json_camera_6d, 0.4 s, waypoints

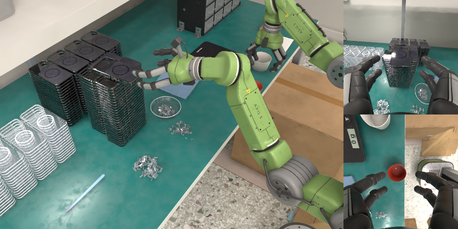R 346 -187 1248, 1 71 71, 82 40 -41, 60, tips 18 -38 139, 18 38 139, -18 38 139, -18 -38 139. L -63 -131 938, -81 -9 57, 50 -62 61, 90, tips 18 53 147, 18 -53 147, -18 -53 147, -18 53 147. Camera 1653, -1 -71 -71
{"right": {"position": [0.346, -0.187, 1.248], "rotation": [0.574, -0.582, 0.576, 0.819, 0.399, -0.412], "gripper": 0.060, "thumb": [0.018, -0.038, 0.139], "index": [0.018, 0.038, 0.139], "middle": [-0.018, 0.038, 0.139], "ring": [-0.018, -0.038, 0.139]}, "left": {"position": [-0.063, -0.131, 0.938], "rotation": [-0.297, -0.783, -0.547, 0.499, -0.615, 0.610], "gripper": 0.090, "thumb": [0.018, 0.053, 0.147], "index": [0.018, -0.053, 0.147], "middle": [-0.018, -0.053, 0.147], "ring": [-0.018, 0.053, 0.147]}}

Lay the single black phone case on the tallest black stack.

{"right": {"position": [0.345, -0.187, 1.248], "rotation": [0.574, -0.584, 0.574, 0.819, 0.399, -0.412], "gripper": 0.060, "thumb": [0.018, -0.038, 0.139], "index": [0.018, 0.038, 0.138], "middle": [-0.018, 0.038, 0.139], "ring": [-0.018, -0.038, 0.139]}, "left": {"position": [-0.035, -0.121, 0.926], "rotation": [-0.301, -0.784, -0.543, 0.496, -0.615, 0.612], "gripper": 0.090, "thumb": [0.018, 0.053, 0.147], "index": [0.018, -0.053, 0.147], "middle": [-0.018, -0.052, 0.147], "ring": [-0.018, 0.052, 0.147]}}
